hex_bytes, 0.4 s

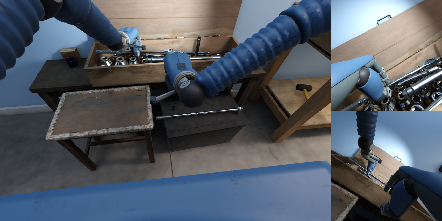R 22 488 594, -6 84 54, -10 -54 83, 50, tips 26 37 198, 37 112 200, 7 113 200, -22 114 193. L -178 531 900, 7 91 42, 1 42 -91, 10, tips 27 -55 198, 37 -91 200, 7 -91 199, -22 -91 194. Camera 1238, 0 78 62, 100 0 0

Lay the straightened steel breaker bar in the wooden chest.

800800800800800800AC58008008008008008008008008008008008007F78698EC800800800FFF8008008008008008008097F081080680E7F6
